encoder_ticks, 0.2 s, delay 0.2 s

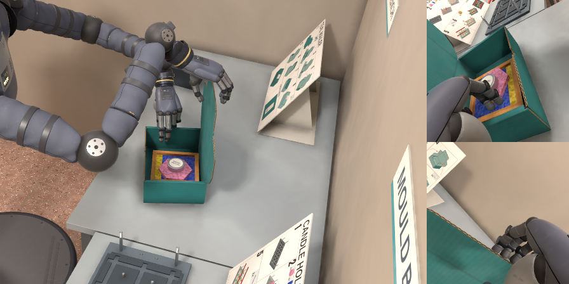R joints 74 18 -49 92 29 -96 47, 658 -80 1059, 21 -1 -98, 98 -1 21, 40, tips 15 19 124, 21 74 125, 4 75 126, -13 74 121, -28 77 109. L joints 56 35 -62 89 91 -60 -41, 542 63 826, 2 -13 -99, -16 98 -14, 62, tips 15 -8 124, 24 -85 126, 7 -85 125, -9 -40 66, -21 -39 60. Torso joints 631. Base. Camera 467 -1247 1838, 14 77 -62, 99 -9 11
2886,2251,1494,3094,2382,957,2585,40,15,19,124,21,74,125,4,75,126,-13,74,121,-28,77,109,2684,2450,1347,3064,3078,1365,1581,62,15,-8,124,24,-85,126,7,-85,125,-9,-40,66,-21,-39,60,631,0,0,2048

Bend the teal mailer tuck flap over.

2886,2251,1494,3094,2382,957,2585,29,15,24,124,21,69,125,4,69,126,-13,70,121,-28,72,109,2684,2450,1347,3064,3078,1365,1581,51,15,-14,124,24,-81,126,6,-80,125,-9,-40,66,-21,-39,60,631,0,0,2048
